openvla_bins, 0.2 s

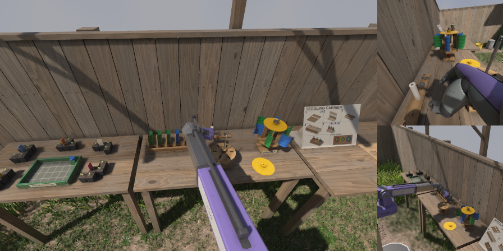R 137 50 1110, 11 17 98, 99 9 -13, 23, tips 15 19 122, 15 77 123, 6 36 86, -8 31 78, -18 32 70. Base. Camera 875, 0 -78 -63

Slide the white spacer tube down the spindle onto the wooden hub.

140 125 162 149 122 120 62 128 128 128 128 128 128 128 128 128 128 128 128 128 128 128 128 128 128
